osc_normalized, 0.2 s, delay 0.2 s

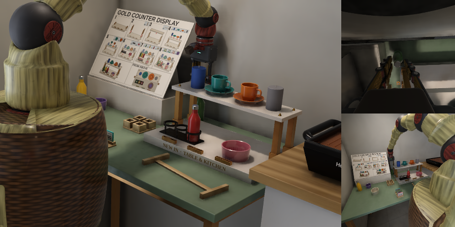R 788 -132 90, 0 0 -100, -27 -96 0, 38. Base. Camera -961 -854 635, 85 41 -32, 45 -89 5

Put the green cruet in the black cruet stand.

[0.000, 0.000, 0.000, 0.000, 0.000, 0.000, 0.78, 0.000, 0.000, 0.000]
